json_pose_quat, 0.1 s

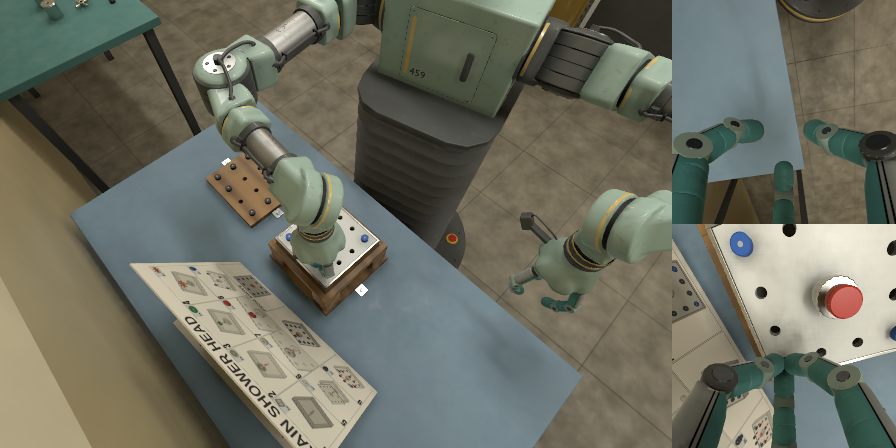R 522 -21 136, -1 0 -100, -46 89 0, 1, tips 0 -8 147, 7 5 147, -8 5 148. L 370 347 169, 0 0 -100, -100 -7 0, 39, tips 0 27 146, 24 -14 147, -24 -14 147. Base. Camera 744 160 818, -40 -26 -88, -52 85 -1
{"right": {"position": [0.522, -0.021, 0.136], "rotation": [0.003, 0.235, -0.972, 0.000], "gripper": 0.001, "thumb": [0.000, -0.008, 0.147], "index": [0.007, 0.005, 0.147], "middle": [-0.008, 0.005, 0.148]}, "left": {"position": [0.370, 0.347, 0.169], "rotation": [0.000, 0.733, -0.680, 0.001], "gripper": 0.039, "thumb": [0.000, 0.027, 0.146], "index": [0.024, -0.014, 0.147], "middle": [-0.024, -0.014, 0.147]}, "base": [0.000, 0.000, 0.000]}

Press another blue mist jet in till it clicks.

{"right": {"position": [0.526, -0.008, 0.125], "rotation": [0.000, 0.235, -0.972, -0.002], "gripper": 0.000, "thumb": [0.000, -0.007, 0.147], "index": [0.007, 0.004, 0.147], "middle": [-0.008, 0.004, 0.147]}, "left": {"position": [0.370, 0.345, 0.169], "rotation": [0.000, 0.733, -0.681, 0.001], "gripper": 0.040, "middle": [-0.024, -0.015, 0.147]}}
